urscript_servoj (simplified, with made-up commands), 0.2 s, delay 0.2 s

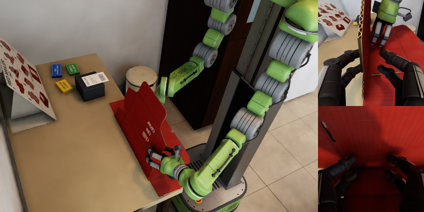R joints -25 -29 51 73 7 -77 -39, 511 -65 28, 55 -1 -84, 2 100 0, 60, tips 18 -38 146, 18 38 146, -18 38 147, -18 -38 147. L joints 22 2 37 43 112 -126 12, 515 124 96, 12 -93 -34, -95 0 -32, 29, tips 19 23 146, 18 -22 146, -18 -23 147, -18 22 147. Torso joints 788. Base. Camera 936 717 1062, -40 -59 -70, -87 47 11
right: servoj([-0.4308, -0.5018, 0.8971, 1.2670, 0.1160, -1.3513, -0.6879])
right: rq_move(134)
right: set_thumb([0.018, -0.038, 0.146])
right: set_index([0.018, 0.038, 0.146])
right: set_middle([-0.018, 0.038, 0.147])
right: set_ring([-0.018, -0.038, 0.147])
left: servoj([0.3776, 0.0370, 0.6467, 0.7482, 1.9599, -2.1943, 0.2078])
left: rq_move(196)
left: set_thumb([0.019, 0.023, 0.146])
left: set_index([0.018, -0.022, 0.146])
left: set_middle([-0.018, -0.023, 0.147])
left: set_ring([-0.018, 0.022, 0.147])
set_torso([0.788])
set_base([0.000, 0.000, 0.0000])

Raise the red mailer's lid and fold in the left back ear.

right: servoj([-0.4438, -0.4913, 0.8813, 1.2490, 0.0891, -1.3449, -0.6744])
right: rq_move(116)
right: set_index([0.018, 0.046, 0.148])
right: set_middle([-0.018, 0.037, 0.147])
right: set_ring([-0.018, -0.037, 0.147])
left: servoj([0.3360, 0.4878, 0.3951, 0.3646, 1.8602, -2.1985, 0.4426])
left: rq_move(199)
left: set_thumb([0.019, 0.024, 0.147])
left: set_index([0.018, -0.020, 0.146])
left: set_ring([-0.018, 0.023, 0.147])
set_base([0.000, 0.000, 0.0004])
